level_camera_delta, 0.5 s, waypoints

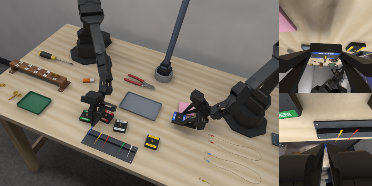R -124 786 550, -22 72 -66, 95 -1 -32, 4. L 260 770 596, -67 71 22, -31 1 -95, 55. Camera 849, 7 72 69, 100 -9 0

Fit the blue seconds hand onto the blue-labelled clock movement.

R518455538516474502496 L435485502499493501490
